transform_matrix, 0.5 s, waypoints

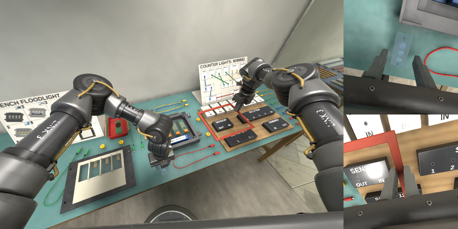R 665 -444 974, 0 0 -100, 30 -95 0, 13. L 368 30 898, 0 0 -100, 30 -95 0, 47. Base. Camera 130 -4 1532, 67 -3 -74, -5 -100 0
right matrix: 0.954 0.299 -0.001 0.665 0.299 -0.954 -0.005 -0.444 -0.002 0.004 -1.000 0.974; gripper: 0.013
left matrix: 0.955 0.297 -0.001 0.368 0.297 -0.955 0.002 0.030 -0.001 -0.002 -1.000 0.898; gripper: 0.047
base: 0.000 0.000 0.000

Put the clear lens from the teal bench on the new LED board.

right matrix: 0.959 0.285 0.004 0.665 0.285 -0.959 0.000 -0.444 0.004 0.001 -1.000 0.974; gripper: 0.000
left matrix: 0.952 0.305 -0.001 0.368 0.305 -0.952 -0.003 0.030 -0.002 0.003 -1.000 0.874
